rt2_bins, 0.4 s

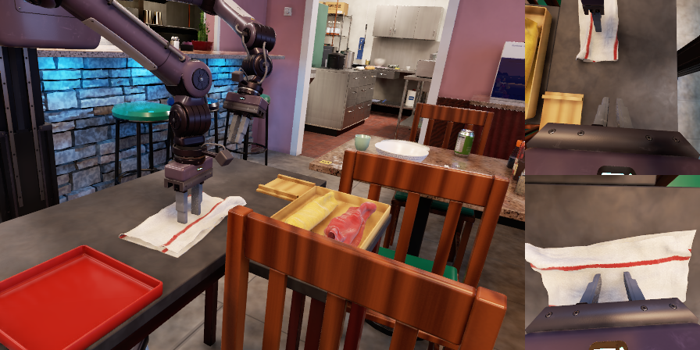R 465 58 17, 0 0 -100, 12 -99 0, 40. L 399 316 126, 1 -42 -91, -100 -1 0, 13. Base. Camera 964 -519 379, -46 82 -33, 85 51 8

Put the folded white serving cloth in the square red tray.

0 128 128 125 128 128 128 162 128 128 128 128 128 128 225 128 128 128
